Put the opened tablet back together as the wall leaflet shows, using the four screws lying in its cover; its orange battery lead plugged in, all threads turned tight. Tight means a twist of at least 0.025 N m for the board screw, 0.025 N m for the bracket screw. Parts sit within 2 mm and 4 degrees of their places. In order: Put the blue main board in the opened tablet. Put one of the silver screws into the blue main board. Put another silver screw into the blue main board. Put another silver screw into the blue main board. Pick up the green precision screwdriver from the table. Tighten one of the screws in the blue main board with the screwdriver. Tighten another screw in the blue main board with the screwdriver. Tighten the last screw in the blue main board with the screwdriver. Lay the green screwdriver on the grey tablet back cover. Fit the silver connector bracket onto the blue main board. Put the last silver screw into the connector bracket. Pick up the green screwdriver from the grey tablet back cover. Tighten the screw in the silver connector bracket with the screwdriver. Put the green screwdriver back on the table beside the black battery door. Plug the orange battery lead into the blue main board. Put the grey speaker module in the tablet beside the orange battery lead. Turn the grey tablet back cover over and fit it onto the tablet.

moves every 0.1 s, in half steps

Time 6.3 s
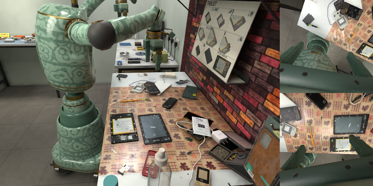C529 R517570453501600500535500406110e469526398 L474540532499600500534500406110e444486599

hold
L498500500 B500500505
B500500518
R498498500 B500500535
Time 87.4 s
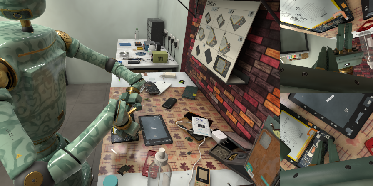C529 R496633395527589537581499441011e435601321 L480619401471547417584472454002e458592509

L476536478512468559500
L483554481505484530500
L492554485502494510500
L496540490
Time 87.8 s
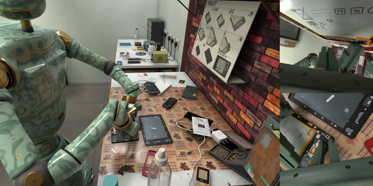C529 R496633395527589537581499441011e436601321 L476628397470543415595501467002e456597506

L499522496
hold
hold
hold
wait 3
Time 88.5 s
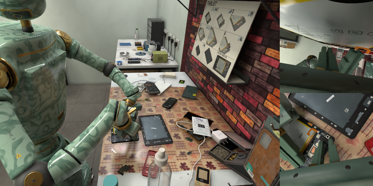C529 R496633395527589537581499441011e435601321 L476631397471544415595500467002e455598505

hold
L494504477
L487510458
L485510458
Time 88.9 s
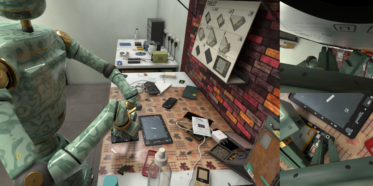C529 R496633395527589537581499441011e435601321 L474632391470544415594500467002e456599502

L490506473
L496504488
L499506496
hold
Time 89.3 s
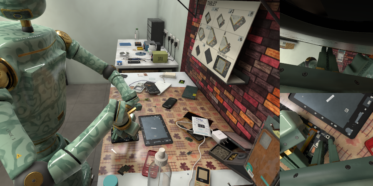C529 R496633395527589537581499441012e436601321 L473633389471544415595500467002e456600499

L500502500
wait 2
L500500500
L500498500
hold
L500498498
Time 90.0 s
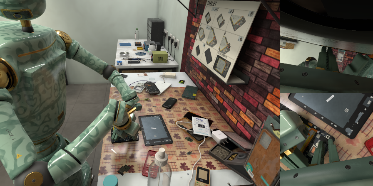C529 R496633395527589537581499441011e436601321 L473633389471544415595500467002e456600499

hold
hold
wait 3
L498500500
L498502500
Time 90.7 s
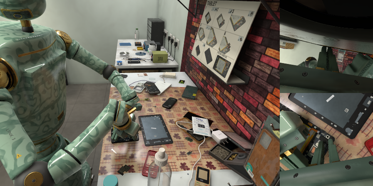C529 R496633395527589537581499441011e436601321 L473633388471544415595500467002e456600499

hold
L502502500
hold
L500502500
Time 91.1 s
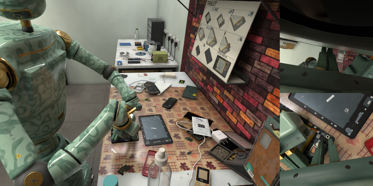C529 R496633395527589537581499441011e436601321 L473633388471544415595500467002e456600499

hold
hold
L500500500500500500510
L500500500500500500505
hold
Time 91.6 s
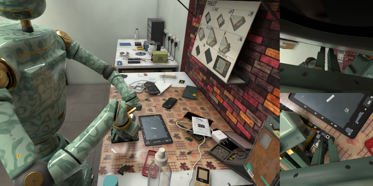C529 R496633395527589537581499441011e436601321 L473633389471544415595500468009e456600499

R500508500
L498498500
L500498500500500500497
L500496502
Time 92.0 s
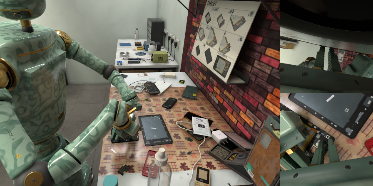C529 R496633395527589537581500441011e436601321 L473633389471544415595500468009e456600499

hold
hold
hold
hold
L500500498500500500503
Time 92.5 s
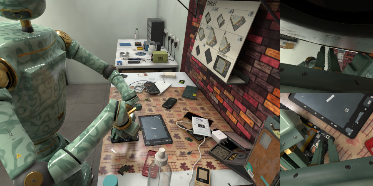C529 R496633395527589537581500441011e436601321 L473633389471544415595500468010e456600500

L500500500500500500503
L500500500500500500497
hold
R500502500 L503492506
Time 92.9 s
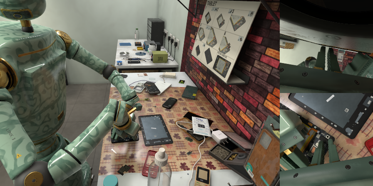C529 R496633395527589537581500441011e436601321 L473632389471544415595500468007e456600500

R500488500 L507478519
R500476500 L510454537499504494500
R498468500 L513424553497512484500
R498472502 L508416560495526466500
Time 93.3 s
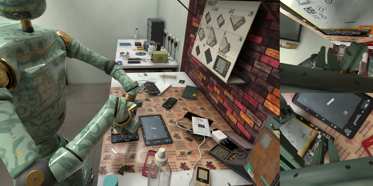C529 R496628395527589537581500442011e437600320 L476621397470545416592492463007e457595506

R501474506 L504428560491542443500
R500478510496498503500 L502444561486554427500
R500480514491496506500 L501448559485560421500
R499484518487494508500 L500448561485560419500
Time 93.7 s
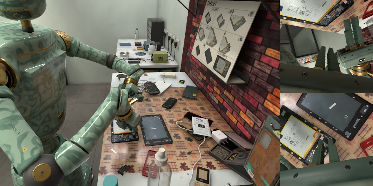C529 R496624398524591534582500443011e442596322 L477609410466554423556446437007e458588513

R499490518483494509500 L501450559485558421500
R499494520484494511500 L501450559487558421500
R499496520484494511500 L503448558487560421500
R500496522483494509500 L504448560487560421500
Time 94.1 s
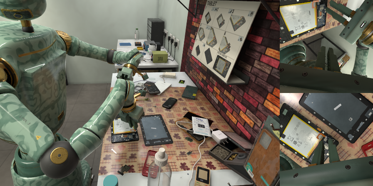C529 R496623402515596523585499447011e450591329 L477598422470565430490425434007e458582520

R498498523483494509500 L506448560487560421500
R498498523483494509500 L505448558485558421500e484488527
R500498522485494510500 L505446556485558421500e482494527
R500496522485494510500 L505448556487558421500e480494528
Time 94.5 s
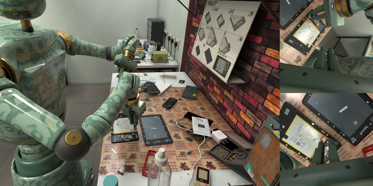C529 R496623407508599513587500451011e456586337 L479587435482572433428444460007e454579526

R500498522485494508500 L507446556487558421500e478496528
R500496522485494508500 L505446554487558423500
R499496520485494508500 L505446554487558423500
R499496516487496506500 L505458542490544439500
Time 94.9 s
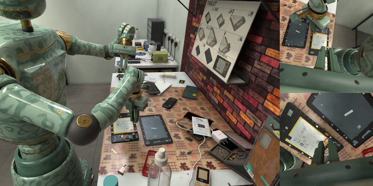C529 R496622411501600502589500455011e461580346 L481576446495571430400493499007e449578532

L501478520495524468500
hold
R500500498
hold
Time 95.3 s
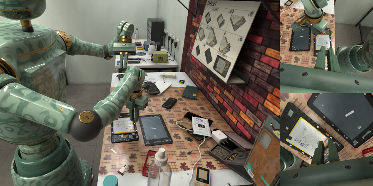C529 R496622412500600500589499455011e462579348 L481575447496571430400500506007e448578533

hold
hold
L498500500
hold
hold
L498498500
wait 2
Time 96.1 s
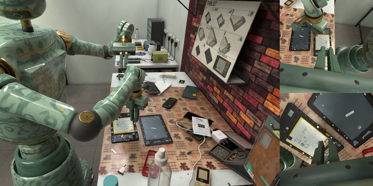C529 R496622412501600500589499455011e462579348 L481575448496571430400500505007e448578534

B500503506
B501509518
B502515531
B502521543
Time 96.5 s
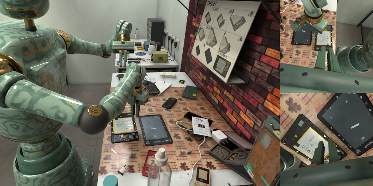C529 R497622424501600500592500461011e466579356 L480575459501571430400500499007e443578541

B502526553
B502531562
B502534569
B502537575
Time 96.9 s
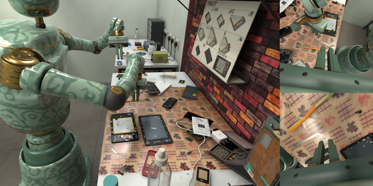C529 R495622462500600500598500479011e477579387 L472575492514571431402500480007e422578564

B502538578
B502539580
B502539579
B502538576
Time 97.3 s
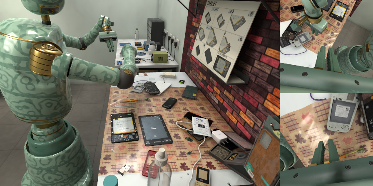C529 R484622506500600500600500502011e484579429 L454575531529571436409500458007e389578589

B502534569
B502530562
B502526553
B502520541
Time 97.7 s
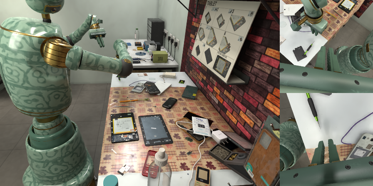C529 R469622537501600500598499519011e481579463 L435575556540571442418500443007e359578603

B502514529
L501498494500500500500 B501508517
hold
hold
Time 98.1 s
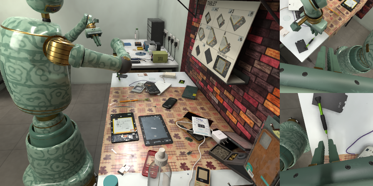C529 R464622544501600500597499523011e479579474 L430575562543571443420500440007e349578607

L502500498
L500500500
hold
hold
hold
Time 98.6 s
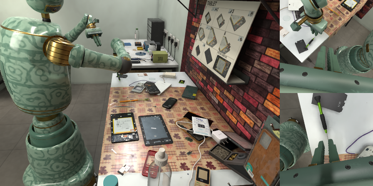C529 R464622544500600500597499523011e480579474 L430575562542571443420500440007e350578607

R502524500
R504548501500502500500
R502556500
R500548500
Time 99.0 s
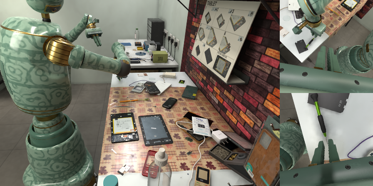C529 R465630544500600500598500522011e478584473 L430575562542571443420500440007e350578607

R500536498500500500500
R500522498
R500512500
R500504500
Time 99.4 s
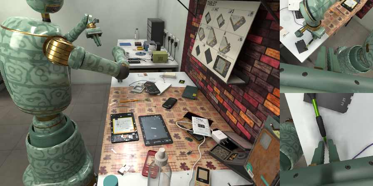C529 R465636544500600500598500522012e476587472 L430575561542571443420500440007e350578607

R500504500
hold
hold
R500502500500500500496
R500500500
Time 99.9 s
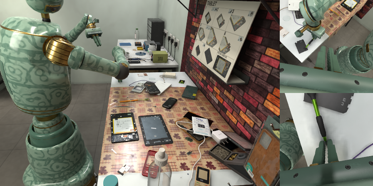C529 R465636544500600500597500522005e476587472 L430575561542571443420500440007e350578607

R500500500500500500497
hold
hold
R484452488504498501500 L506506489500500500523
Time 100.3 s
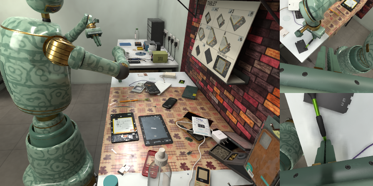C529 R465636544500600500597500522001e476587473 L430575561542571443420500440007e350578607

R468410479513494506497 L513514480502500502500
R460406478531482515500e530496447 L516518473
R457428485549472525500 L514518475502500502500
R457440487557466529500 L513518478502500502500
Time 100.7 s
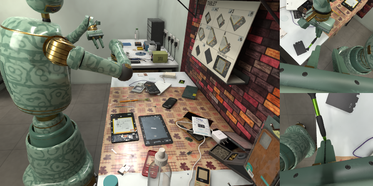C529 R458619541489597520594504534001e481587462 L433579557542572444420500440030e353581605

R457440485559464529500 L511514482
R455440483559464529500e473570421 L510512486
R457442483557468527500 L508512489
R474462488537480516500 L506512489
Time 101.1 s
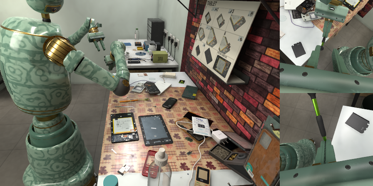C529 R449607537463577551582502557001e477600446 L435582554541572445420500440030e356583604

R489484496 L505510491
L503506495
R498498500500500502500
hold
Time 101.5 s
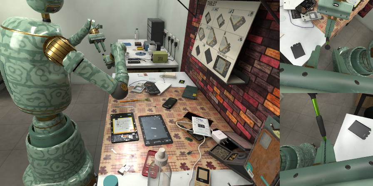C529 R448605537459573555580500560001e476602444 L436583553541572445420500440030e357584604

hold
hold
B500497494
B499491483
B498485469
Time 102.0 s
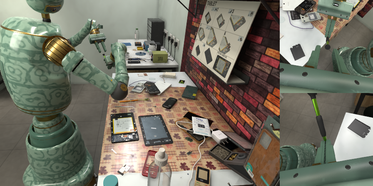C529 R450605534460573556581500558001e476602440 L438583550540572444419500442030e360584602

B496479457
B495474446
B494469437
B494466431
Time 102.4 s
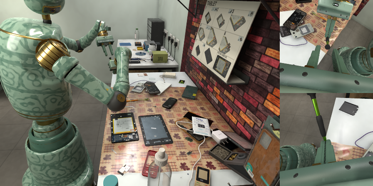C529 R463605510469573561589500545001e475602414 L454583528531572438411500455030e385584591

B493464426
B493462423
R498498500 B492461420
B493462423
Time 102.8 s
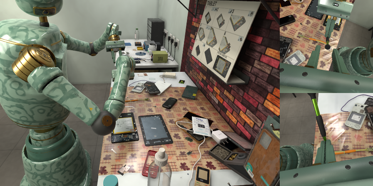C529 R476605471483572567597500525001e466602375 L471583490517572433403500475030e418584568

B493464425
B494467432
B494470439
B495474448
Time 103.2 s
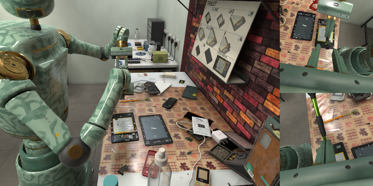C529 R480605434497572569600500504001e450602342 L479583454503572431400500496030e442584540

B497481460
B498487472
B499493485
hold
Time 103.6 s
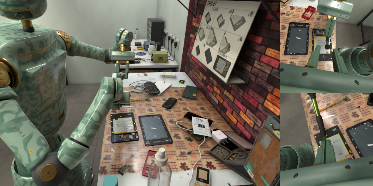C529 R479605418503572569600500495001e441602329 L480583437497572431400500505030e451584527

hold
hold
hold
hold
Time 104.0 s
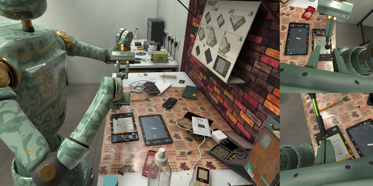C529 R479605418503572569600500495001e441602329 L480583438497572431400500505030e451584527

L494508489
L492522475
L494536461
L496548452
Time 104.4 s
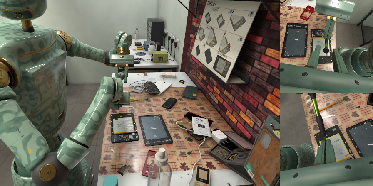C529 R479605418503573569600500495001e441602329 L479587433497572431400500505030e452587524

L496554448
L496554450
L497544456
L498534466e497530466
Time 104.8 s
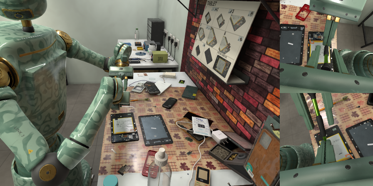C529 R479605418503573569600500495001e441602329 L478598423496572431400500505030e452595516

L498524476
L498516486
L499508492
L499506494
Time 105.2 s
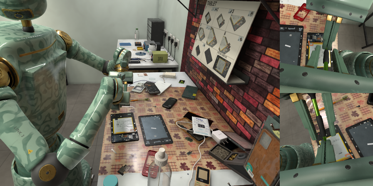C529 R479606418503573568600500495001e441602329 L478602419497572431400500504030e451598513

L499506494
hold
L497504496
hold
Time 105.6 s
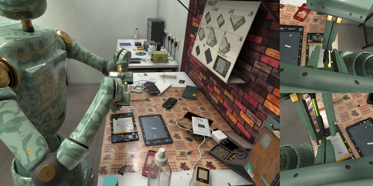C529 R479606417503573568600500495001e441602328 L478602419497572431400500504030e451598513

L497504496502500500470
hold
hold
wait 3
R497494505502500500519
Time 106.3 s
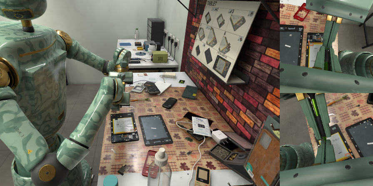C529 R479606417503573568600500495001e441602328 L478602419497572431400500504010e451598513

hold
hold
hold
hold
hold
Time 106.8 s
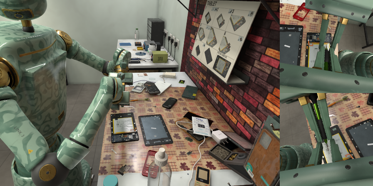C529 R479605418503573569600500495020e441602329 L478603418497573431400500504010e451599512

R499478480 L499492506
R495462456 L499490508503496504500
R480484428 L500508490517476519500
R463522411e429506426 L501532469532452537500
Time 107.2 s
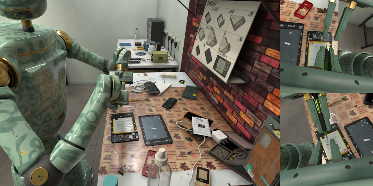C529 R477601410504573569600500495020e439599321 L478603419497576435400494497010e453596512

R455542400e407514424 L501540457539436542500
R453544398e396504424 L501542459543430540500
R453542400500498502500e393492428 L502540461542428534500
R453542400e390482433 L502538461541426528500
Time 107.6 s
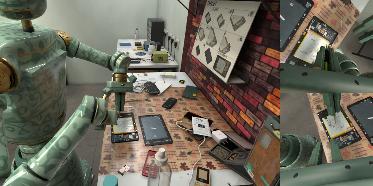C529 R468610389504572569600500495020e418600305 L478612410498592460419475447010e465586499

R453544398e389474441 L501538459540422522500
R455546398e390466449 L501538459539420518500
R455544400e396462458 L502536461540420512500
R456542406e408464470 L500534464537420506500
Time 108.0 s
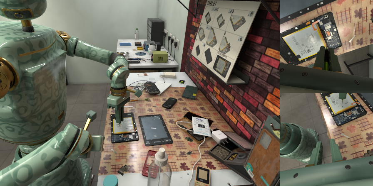C529 R459619367503572569600500495020e395593294 L479621401500599490464490407010e471574479

R472526440 L500522478523420502500
L499508492506426501500
L500502502498452500500
hold
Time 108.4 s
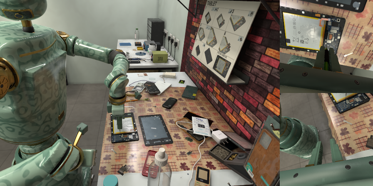C529 R455623360503572569600500495020e388590293 L479624398500600500512500401010e472568471

hold
L498498498500500500500
L498498500
hold
hold
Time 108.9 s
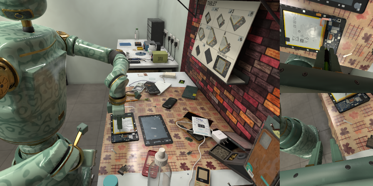C529 R455623360503573569600500495020e388590293 L479624398500600500513500401010e472568471

L496504503
L494508503
L496510503
L500508502
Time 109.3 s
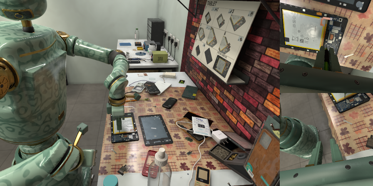C529 R455623360503573569600500495020e388590293 L478626399500600500513500401010e472569471

hold
L500500502
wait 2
L500502500
hold
L500504502
hold
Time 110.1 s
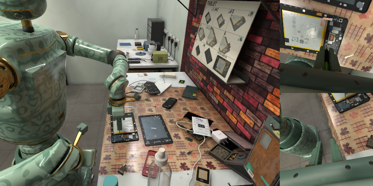C529 R455623360503573569600500495020e388590293 L478626399500600500513500401010e472570471

hold
L500508500
L500512500502508500500
L498512500502548500500e492526499
L498512500500590500500
